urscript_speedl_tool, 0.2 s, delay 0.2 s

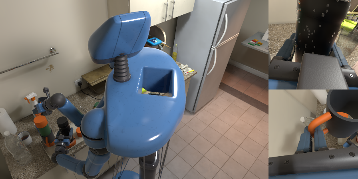R -568 817 764, -78 59 21, 52 42 74, 12. L -503 1144 882, -2 0 100, 100 -1 2, 75. Base. Camera 2167, 0 65 76, 100 0 0

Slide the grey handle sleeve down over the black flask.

speedl(in_tool([0.000, 0.000, 0.000, 0.00, 0.00, 0.00]), a=5) # right
rq_move(255) # right
speedl(in_tool([-0.026, 0.002, -0.001, 0.00, 0.00, 0.00]), a=5) # left
rq_move(78) # left
set_base([0.000, 0.000, 0.00])
